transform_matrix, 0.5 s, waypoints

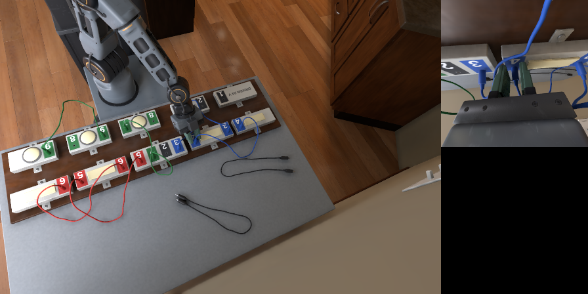R 402 190 45, 48 8 -87, -17 99 0, 21. Base. Camera 774 30 867, -33 26 -91, 41 91 11
matrix: -0.860 -0.166 0.482 0.402 -0.146 0.986 0.080 0.190 -0.489 -0.002 -0.872 0.045; gripper: 0.021
base: 0.000 0.000 0.000

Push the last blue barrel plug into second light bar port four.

matrix: -0.859 -0.170 0.483 0.398 -0.151 0.985 0.078 0.188 -0.490 -0.006 -0.872 0.079
